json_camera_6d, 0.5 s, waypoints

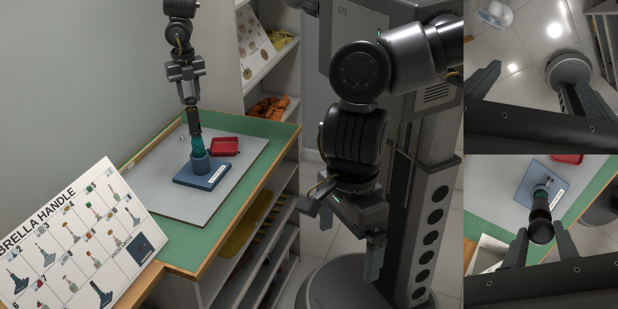R -127 -171 1339, 9 82 56, 95 -24 20, 37. L 180 143 688, 10 82 56, -37 -49 79, 110. Base. Camera 902, -10 -82 -56
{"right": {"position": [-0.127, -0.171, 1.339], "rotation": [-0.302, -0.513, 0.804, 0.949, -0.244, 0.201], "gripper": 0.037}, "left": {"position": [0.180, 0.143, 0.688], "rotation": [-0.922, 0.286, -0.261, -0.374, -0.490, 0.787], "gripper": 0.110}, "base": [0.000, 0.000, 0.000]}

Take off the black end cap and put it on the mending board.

{"right": {"position": [-0.108, -0.094, 1.300], "rotation": [-0.302, -0.513, 0.803, 0.949, -0.244, 0.200], "gripper": 0.025}, "left": {"position": [0.180, 0.144, 0.687], "rotation": [-0.922, 0.286, -0.260, -0.374, -0.490, 0.787], "gripper": 0.110}, "base": [0.000, 0.000, 0.000]}
